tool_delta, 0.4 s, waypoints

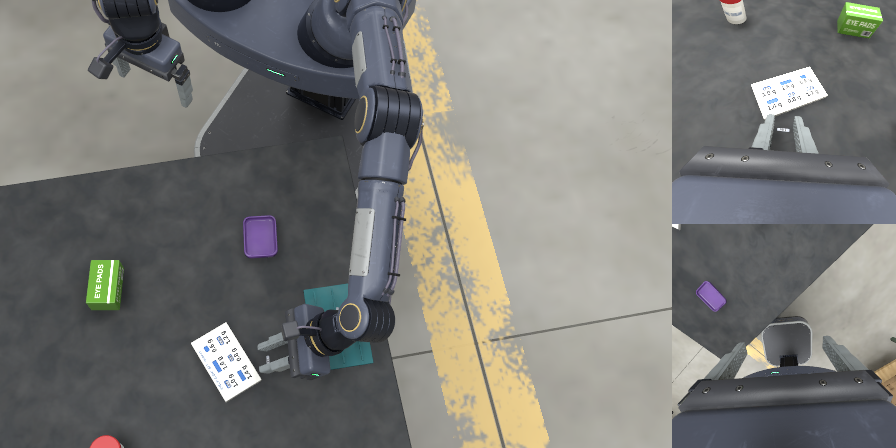R -263 1133 761, 0 100 0, -88 0 47, 110. L -76 1353 365, -70 71 -8, -11 0 99, 27. Camera 1383, 3 91 41, 100 -3 0

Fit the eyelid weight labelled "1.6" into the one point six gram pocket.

R500500500500500500500 L489501510498500502500
